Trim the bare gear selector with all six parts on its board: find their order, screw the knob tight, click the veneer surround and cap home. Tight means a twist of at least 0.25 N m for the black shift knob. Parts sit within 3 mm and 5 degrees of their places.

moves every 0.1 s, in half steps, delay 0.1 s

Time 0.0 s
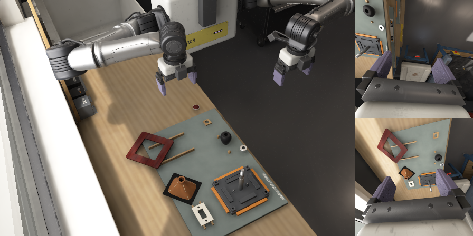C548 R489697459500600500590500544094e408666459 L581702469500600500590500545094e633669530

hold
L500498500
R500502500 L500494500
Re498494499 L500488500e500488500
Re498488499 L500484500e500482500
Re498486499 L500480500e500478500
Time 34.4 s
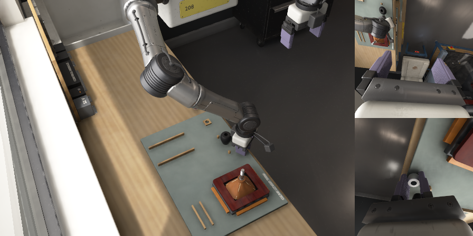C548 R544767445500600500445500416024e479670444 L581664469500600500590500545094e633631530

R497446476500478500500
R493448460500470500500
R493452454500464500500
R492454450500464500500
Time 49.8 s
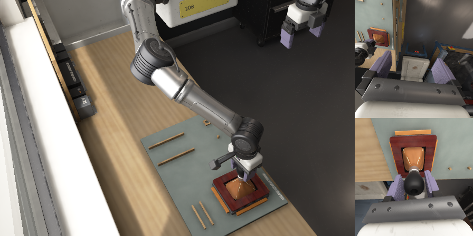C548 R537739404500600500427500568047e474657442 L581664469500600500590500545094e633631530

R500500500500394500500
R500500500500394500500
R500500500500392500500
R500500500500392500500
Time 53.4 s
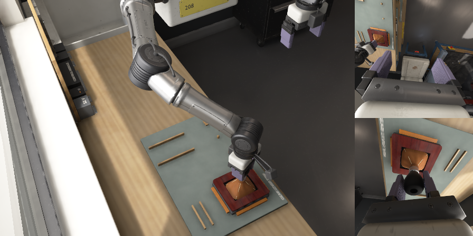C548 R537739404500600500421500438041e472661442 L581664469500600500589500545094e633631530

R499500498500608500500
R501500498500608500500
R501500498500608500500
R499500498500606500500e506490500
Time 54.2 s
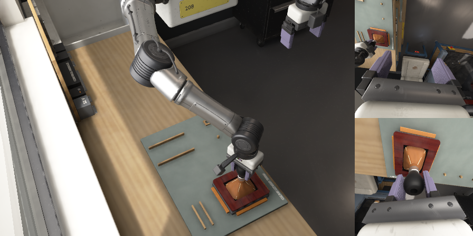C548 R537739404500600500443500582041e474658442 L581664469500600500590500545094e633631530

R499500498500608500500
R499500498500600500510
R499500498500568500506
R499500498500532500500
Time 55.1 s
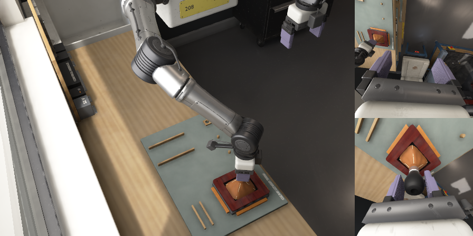C548 R537739404500600500512500599047e475656443 L581664469500600500590500545094e633631530

hold
R500500500500456500500
R500500500500410500500
R498500501500394500500
R500500500500394500500
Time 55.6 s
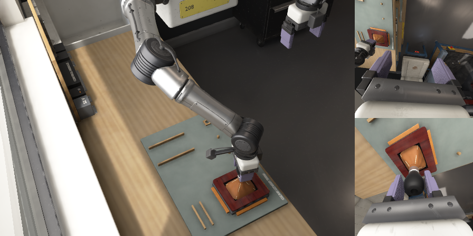C548 R537739404500600500460500592047e474657442 L581664469500600500590500545094e633631530

R500500500500392500500
R500500500500392500500
R500500500500394500500
R500500500500394500500
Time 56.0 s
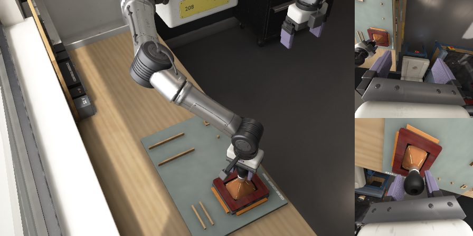C548 R537739404500600500406500534047e473660442 L581664469500600500590500545094e633631530

R500500500500392500500e498500501
R500502500500392500500
R500500500499392498500
R500500500500394500500
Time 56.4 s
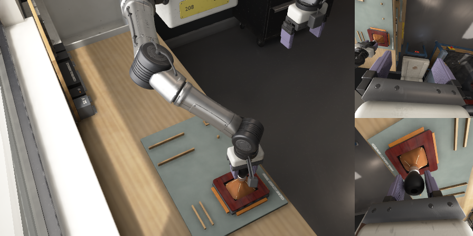C548 R537739404500600500411500455047e472661442 L581664469500600500590500545094e633631530

R500500500500394500500
R502500499500392500500
R500500500500392500500
R500500500500394500500
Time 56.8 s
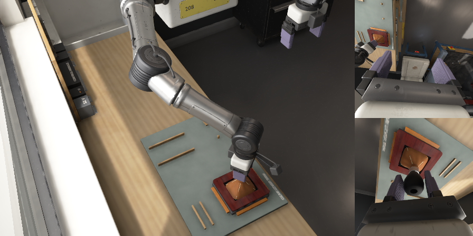C548 R537739404500600500471500404047e471663442 L581664469500600500590500545094e633631530

R500500500500394500500
R500500500500392500500
R500500500502392499500e500502500
R500500500500394500500
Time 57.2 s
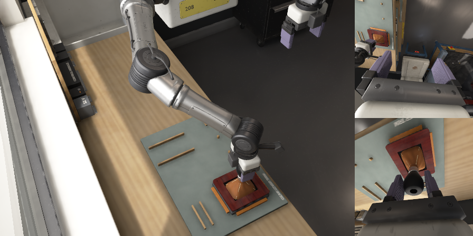C548 R537739404500600500550500413047e471664442 L581664469500600500590500545094e633631530

R500500500500394500500
R498500501500392500500
R500500500500392500500
R500500500500400500488
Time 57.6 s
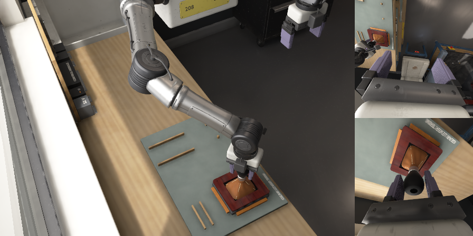C548 R537739404500600500597500476047e470665442 L581664469500600500590500545094e633631530

R500502500500434500500
R500502500500468500500
hold
R500498500500506500500
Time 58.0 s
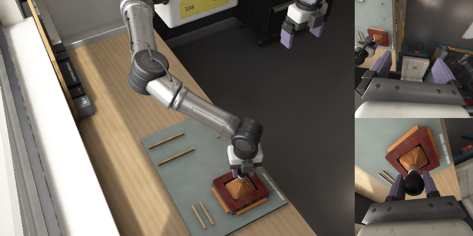C548 R537739404500600500600500508042e470666442 L581664469500600500590500545094e633631530

R500498500500544500500e504494499
R500498500500584500500
R500498500500604500490
R500498500500608500500
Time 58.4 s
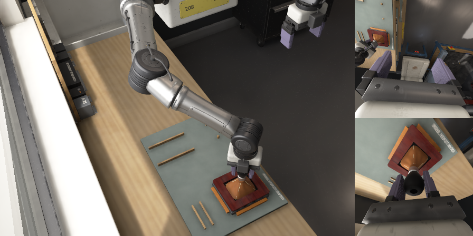C548 R537739404500600500590500457041e470665442 L581664469500600500590500545094e633631530

R500498500500608500500e506492498
R500498500500608500500
R500498500500608500500
R500498500500608500500
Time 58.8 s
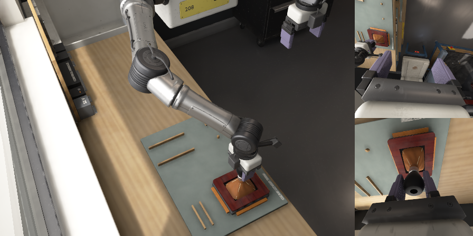C548 R537739404500600500530500405041e471664442 L581664469500600500590500545094e633631530

R500498500500606500500
R502498499500606500500e506490500
R502498499500608500500
R501498498500608500500
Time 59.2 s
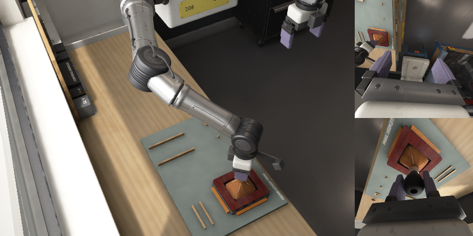C548 R537739404500600500452500413041e472662442 L581664469500600500590500545094e633631530

R499498498500606500500
R499498498500606500500
R501498498500608500500
R501498498500608500500e509486502
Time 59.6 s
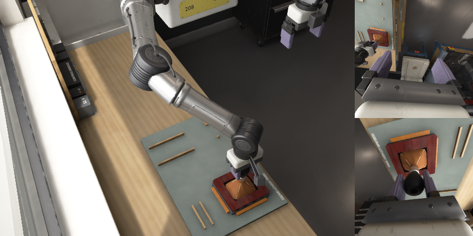C548 R537740404500600500403500474041e472661442 L581664469500600500590500545094e633631530

R499498498500608500500
R499498498500606500500
R499498498500608500500
R499498498500608500500
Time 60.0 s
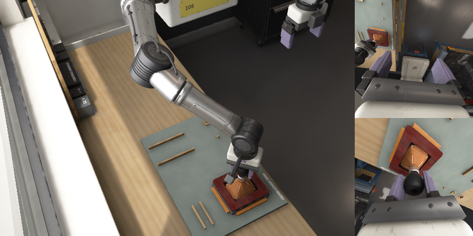C548 R537740404500600500415500553041e473659442 L581664469500600500589500545094e633631530

R499498498500608500500
R499498498500606500500
R499498498500608500500
R499498498500602500510e509486502 Le498500501
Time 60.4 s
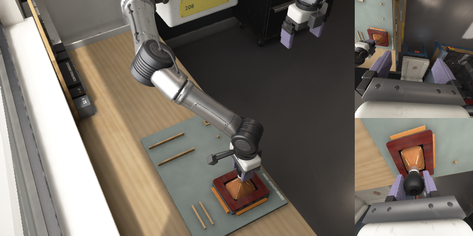C548 R537740404500600500480500598041e474657442 L581664469500600500589500545094e633631530

R499498498500568500506
R499498498500530500500
R500500500500510500500
hold
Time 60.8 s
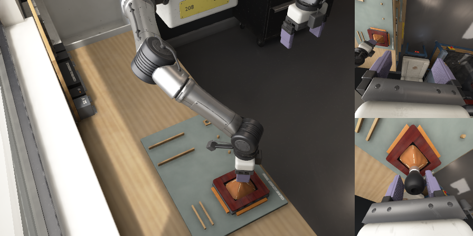C548 R537739404500600500513500599051e475656443 L581664469500600500590500545094e633631531

hold
hold
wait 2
R500500500500454500500
R500500500500410500500
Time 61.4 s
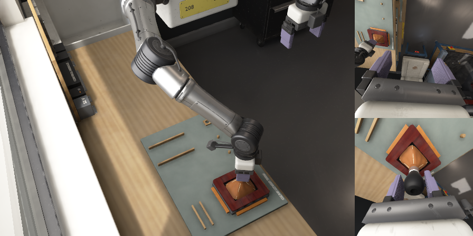C548 R537740404500600500508500600047e475656442 L581664469500600500590500545094e633631531

R498500501500394500500
R500500500500394500500
R500500500500392500500
R500500500500392500500
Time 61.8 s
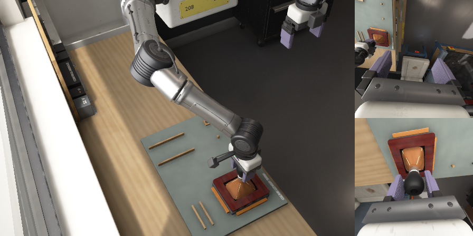C548 R537740404500600500435500576047e473659442 L581664469500600500590500545094e633631531

R500500500500394500500
R500500500500394500500
R500500500500392500500e500500500
R500500500500392500500
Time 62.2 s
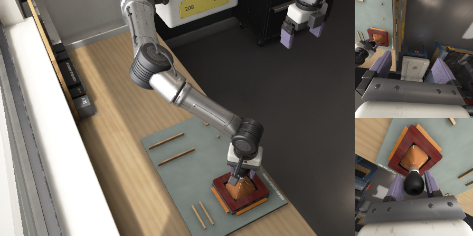C548 R537740404500600500400500504047e473660442 L581664469500600500590500545094e633631531

R502500499499394498500
R500502500500394500500
R500500500500392500500
R500498500500392500500
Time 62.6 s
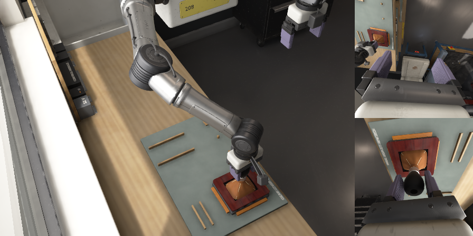C548 R537740404500600500428500431047e472662442 L581664469500600500590500545094e633631531

R499500498500394500500
R500502500500394500500
R500500500500392500500
R500498500500392500500
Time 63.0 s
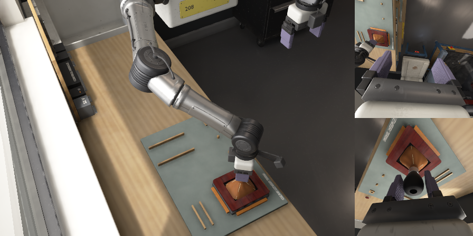C548 R537740404500600500501500400047e471664442 L581664469500600500590500545094e633631531

R500500500502392499500
R500502500500394500500e500500500
R500500500500394500500
R500498500500392500500
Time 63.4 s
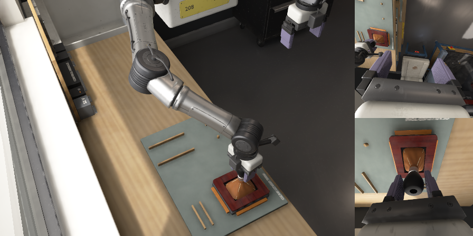C548 R537740404500600500573500432047e471664442 L581664469500600500590500545094e633631531

R498500501500392500500
R500502500500400500488
R500500500500434500500
R500500500500468500500
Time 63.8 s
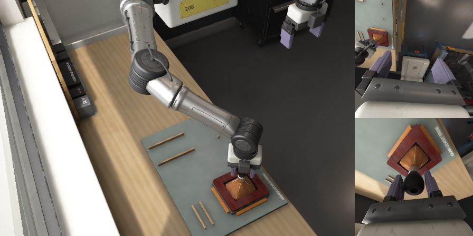C548 R537740404500600500600500501047e470666442 L581664469500600500590500545094e633631531

hold
R500500500500506500500
R500500500500546500500
R500500500500586500492
